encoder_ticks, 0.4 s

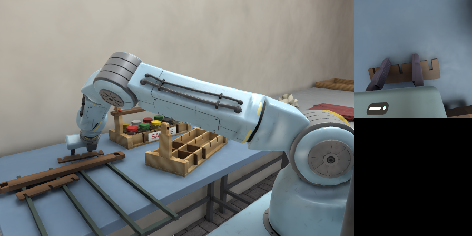R joints -35 71 -44 69 -118 -24 -1, 800 136 15, 60 -12 -79, -21 -98 0, 50. Torso joints 519. Base. Camera -94 486 383, 72 -64 -26, -67 -75 0
1648,2859,1544,2836,706,1773,2039,50,519,0,0,2048

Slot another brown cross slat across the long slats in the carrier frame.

1646,2844,1517,2817,711,1699,2126,50,519,0,0,2048
